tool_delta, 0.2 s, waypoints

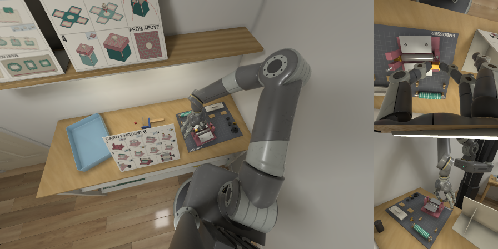R 67 825 426, 4 99 -14, -93 -1 -36, 17, tips 0 -22 175, 30 95 176, 0 18 177, -30 95 176. Base. Head 20 61. Camera 977, 0 87 49, 100 0 0

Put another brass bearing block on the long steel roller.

R499506510501500495485t500512496m500482493r500500500
